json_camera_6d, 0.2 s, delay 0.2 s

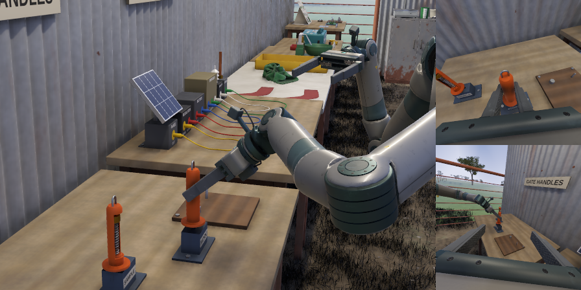R 282 -203 1677, -70 39 -60, -70 -22 68, 128. L -56 106 1299, -72 54 43, 35 -26 90, 31. Base. Camera 627, 2 -96 -29
{"right": {"position": [0.282, -0.203, 1.677], "rotation": [-0.133, -0.897, -0.422, -0.700, -0.217, 0.681], "gripper": 0.128}, "left": {"position": [-0.056, 0.106, 1.299], "rotation": [-0.604, -0.797, 0.001, 0.346, -0.262, 0.901], "gripper": 0.031}, "base": [0.000, 0.000, 0.000]}

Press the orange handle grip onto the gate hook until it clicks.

{"right": {"position": [0.282, -0.202, 1.677], "rotation": [-0.133, -0.897, -0.422, -0.700, -0.216, 0.681], "gripper": 0.128}, "left": {"position": [-0.056, 0.114, 1.300], "rotation": [-0.611, -0.792, 0.005, 0.348, -0.263, 0.900], "gripper": 0.021}, "base": [0.000, 0.000, 0.000]}
